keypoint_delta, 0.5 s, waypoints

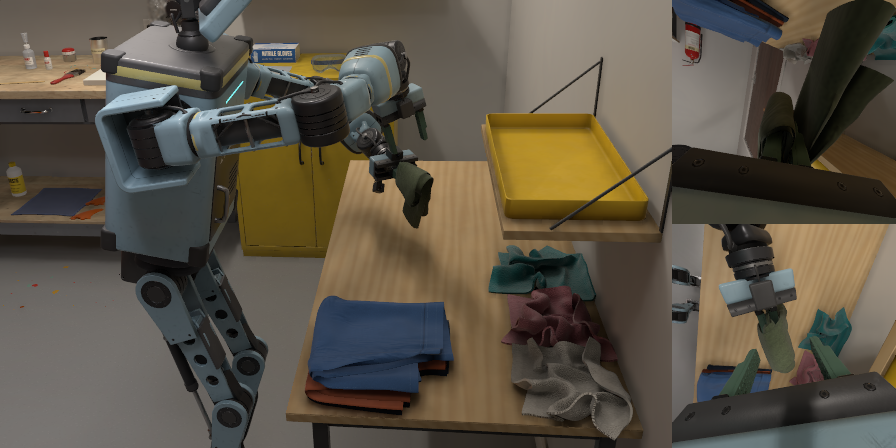R 147 578 1579, 24 96 10, 89 -26 37, 70. L 154 680 1563, 38 14 -91, 92 0 38, 8. Base. Camera 1717, -2 45 89, 100 4 0

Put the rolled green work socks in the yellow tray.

R500500500500500500500500500 L500500500496499498504499502 B500500500
